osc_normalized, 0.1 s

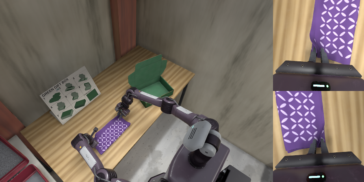R 684 -140 811, 19 33 -92, 98 -5 19, 14. L 680 134 811, 19 -34 -92, -98 -5 -18, 14. Base. Camera 98 376 2073, 40 -50 -77, -77 -63 1

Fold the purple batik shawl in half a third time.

[0.021, -0.006, -0.004, 0.007, -0.011, -0.014, 0.02, 0.021, -0.006, -0.004, 0.006, -0.012, -0.002, 0.02, 0.000, 0.000, 0.000]
